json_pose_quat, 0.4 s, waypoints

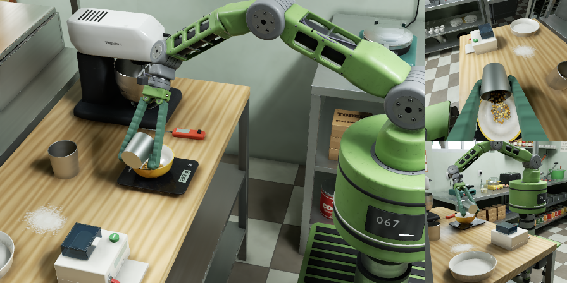R 120 -738 113, 65 -10 -76, -16 -99 0, 74. Camera 1531 -81 1276, -78 -24 -58, -28 96 -2
{"arm": {"position": [0.120, -0.738, 0.113], "rotation": [0.025, 0.935, -0.074, 0.347], "gripper": 0.074}}

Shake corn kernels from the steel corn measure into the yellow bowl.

{"arm": {"position": [0.123, -0.735, 0.125], "rotation": [0.010, 0.976, -0.058, 0.211], "gripper": 0.058}}
